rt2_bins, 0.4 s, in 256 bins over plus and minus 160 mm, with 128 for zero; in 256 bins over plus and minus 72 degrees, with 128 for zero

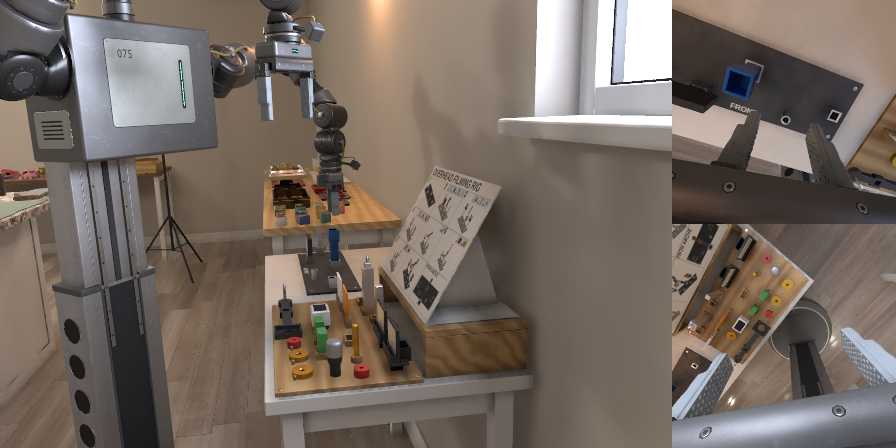R 455 27 509, 0 0 -100, 0 -100 0, 110. L 154 623 205, 0 1 -100, 73 -69 0, 47. Base. Camera 1091 -810 512, -53 82 -20, 84 54 -4

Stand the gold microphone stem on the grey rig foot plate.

0 128 128 128 128 128 128 0 174 65 128 128 128 149 145 128 128 128
